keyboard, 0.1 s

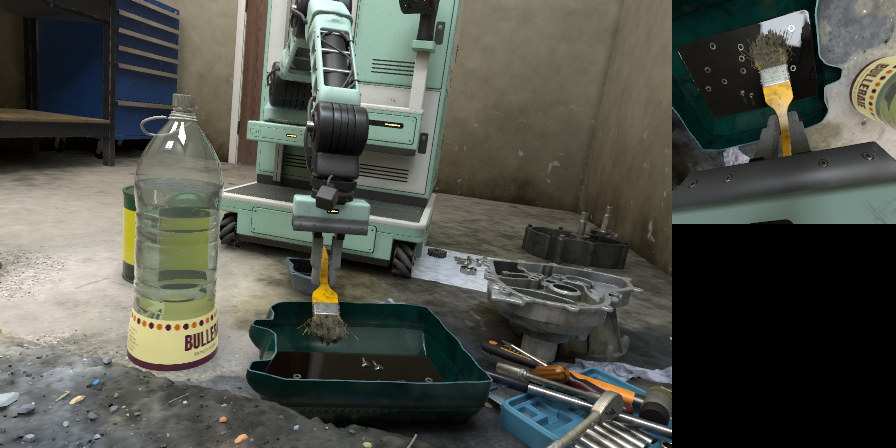R 8 239 696, 1 100 -3, -99 1 -14, 15. Camera 390, 2 22 98, 99 -11 0

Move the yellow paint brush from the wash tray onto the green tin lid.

> a4 r12 w19 k1 e1 x15
